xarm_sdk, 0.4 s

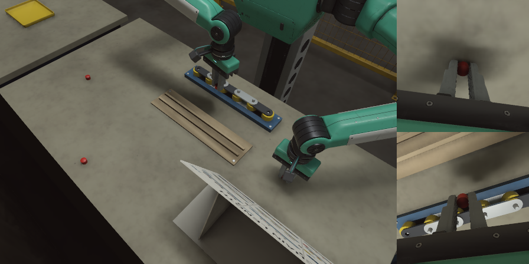R 440 45 109, 2 -1 -100, -15 -99 0, 17. L 514 381 14, 0 -1 -100, 0 -100 1, 17. Base. Camera 987 446 742, -45 -40 -80, -68 73 2
right.set_servo_cartesian([440.3, 44.9, 109.2, 179.8, -1.2, -8.7])
right.set_gripper_position(130)
left.set_servo_cartesian([514.3, 381.0, 14.1, 179.4, 0.1, 0.0])
left.set_gripper_position(128)
base.move(0.0, 0.0, 0.0)

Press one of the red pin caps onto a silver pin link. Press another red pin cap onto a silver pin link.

right.set_servo_cartesian([372.5, 23.7, 87.0, 179.2, -0.7, 0.0])
right.set_gripper_position(63)
left.set_servo_cartesian([514.3, 381.3, 14.0, 179.4, 0.1, 0.0])
left.set_gripper_position(63)
base.move(0.2, 0.0, 0.0)
